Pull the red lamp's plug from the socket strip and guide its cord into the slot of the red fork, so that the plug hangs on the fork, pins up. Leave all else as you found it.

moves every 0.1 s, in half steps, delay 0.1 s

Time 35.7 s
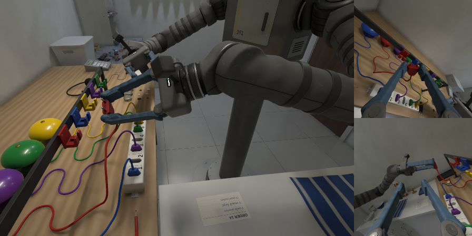C535 R479546371533494406416543468048e474560514 L462549330407535506486449585033e605542324

L476494486458502499500
L476494486457502501500
L477496484455502500500
L476494486455502500500
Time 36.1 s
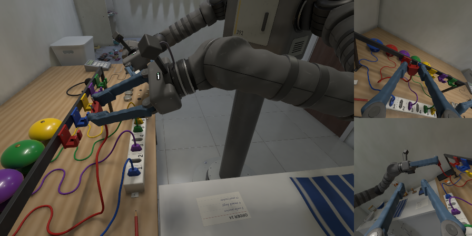C535 R479546371533495406416543468048e474560514 L458548327407536497487474596033e601540324

L478496487460502500500e480478499
L481496488466500501500e483476498
L487496491475500501500e487482498
L491498496485500499500e491492500
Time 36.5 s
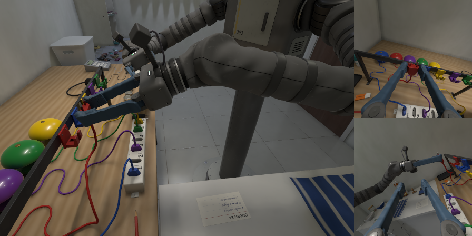C535 R479546371533494406416543468048e474560514 L454547325406534490488496599033e597536324

L496498496491500500500e496496500
Le498492499
hold
L500500500
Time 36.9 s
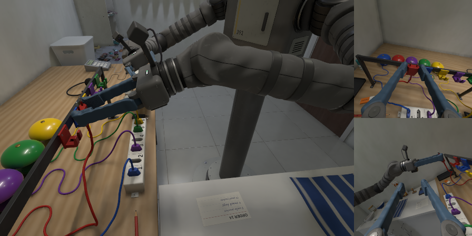C535 R479546371533494406416543468048e474560514 L453547324406533489488500599033e597535324

hold
hold
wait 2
L494506499500502500500
L487512495
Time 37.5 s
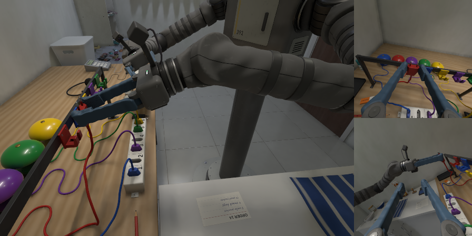C535 R479546371533494406416543468048e474560514 L453548324406534489488500599033e597535324

L480518495500504500500e483490503
L476520495500504500500e481480502
L471516495500504500500e477472502
L470512494498504499500e472472502
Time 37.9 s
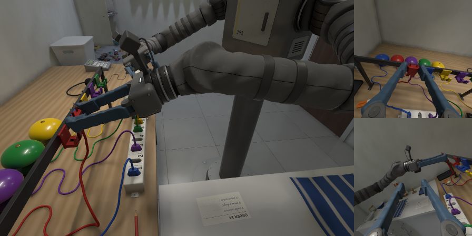C535 R479546371533495406416543468048e474560514 L449551324406534491491500600033e593533324

L473506495e473478504
L479502496
L486500497
Le493488501
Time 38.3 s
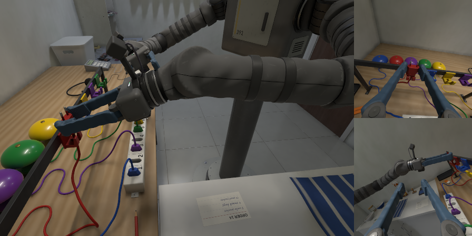C535 R479546371533495406416543468048e474560514 L445552323406534492492500600033e589530325

L496500500
Le499486497
hold
hold
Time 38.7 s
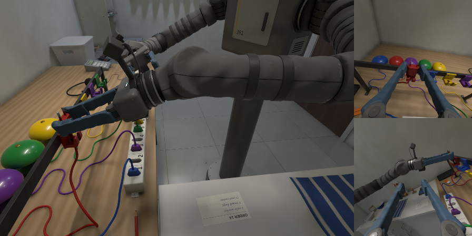C535 R479546371533494406416543468048e474560514 L444552323406534492492500600033e589528325

hold
hold
L500504500502500501500
L500508500
L500514500501502503500
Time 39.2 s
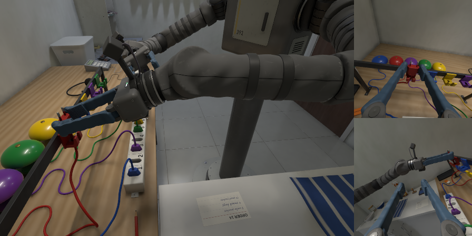C535 R479546371533494406416543468048e474560514 L444552323406534492492500600033e589528325

L500518500
L500522500
L500522500
L500516500
